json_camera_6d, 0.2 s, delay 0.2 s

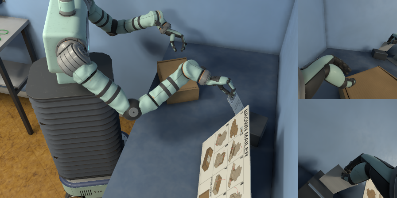R 341 -20 1396, 60 73 31, 65 -23 -73, 0, tips 13 34 103, 17 42 105, 3 43 104. L 150 -251 1705, 10 99 -11, -99 10 -4, 19, tips 12 -24 104, 17 -55 105, 3 -56 105. Base. Camera 1173, -4 -71 -70
{"right": {"position": [0.341, -0.020, 1.396], "rotation": [0.464, -0.639, 0.613, 0.649, -0.226, -0.727], "gripper": 0.000, "thumb": [0.013, 0.034, 0.103], "index": [0.017, 0.042, 0.105], "middle": [0.003, 0.043, 0.104]}, "left": {"position": [0.150, -0.251, 1.705], "rotation": [0.029, -0.109, -0.994, -0.994, 0.098, -0.040], "gripper": 0.019, "thumb": [0.012, -0.024, 0.104], "index": [0.017, -0.055, 0.105], "middle": [0.003, -0.056, 0.105]}, "base": [0.000, 0.000, 0.000]}

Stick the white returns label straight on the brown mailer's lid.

{"right": {"position": [0.265, -0.042, 1.421], "rotation": [0.332, -0.675, 0.659, 0.693, -0.299, -0.656], "gripper": 0.000, "thumb": [0.014, 0.045, 0.099], "index": [0.016, 0.033, 0.101], "middle": [0.004, 0.039, 0.102]}, "left": {"position": [0.148, -0.244, 1.702], "rotation": [-0.221, 0.013, -0.975, -0.965, 0.143, 0.220], "gripper": 0.005, "thumb": [0.013, -0.030, 0.103], "index": [0.017, -0.050, 0.104], "middle": [0.003, -0.053, 0.105]}, "base": [0.000, 0.000, 0.000]}
